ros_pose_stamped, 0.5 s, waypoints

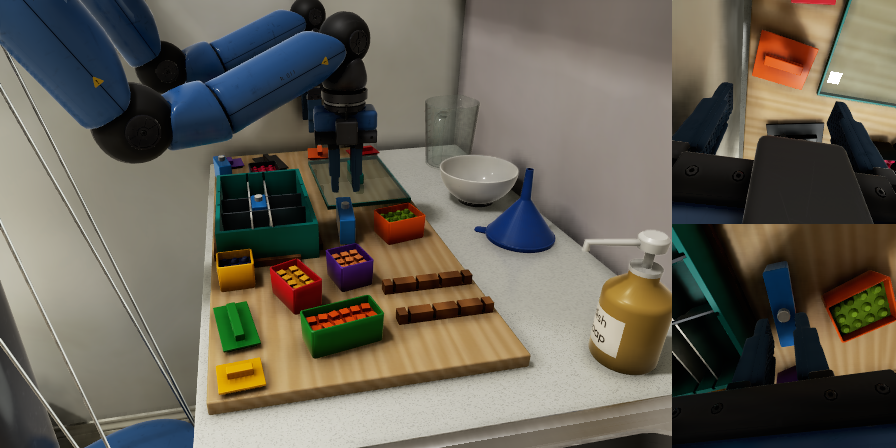R 527 -32 111, 0 0 -100, 99 -12 0, 23. L 529 357 107, 0 0 -100, 0 -100 0, 94. Base. Camera 370 -827 445, 16 88 -45, 98 -18 -2
right_pose: {position: {x: 0.5274, y: -0.0317, z: 0.1109}, orientation: {x: -0.749, y: -0.662, z: 0.000, w: 0.003}}
right_gripper: {position: 0.0225}
left_pose: {position: {x: 0.5286, y: 0.3574, z: 0.1071}, orientation: {x: 1.000, y: 0.000, z: 0.000, w: 0.000}}
left_gripper: {position: 0.0940}
base: {forward: 0.0000, left: 0.0000, turn_left: 0.000}

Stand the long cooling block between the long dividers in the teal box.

right_pose: {position: {x: 0.5271, y: -0.0309, z: 0.0768}, orientation: {x: -0.747, y: -0.665, z: 0.000, w: 0.003}}
left_pose: {position: {x: 0.5288, y: 0.3573, z: 0.1071}, orientation: {x: 1.000, y: 0.000, z: 0.000, w: 0.000}}
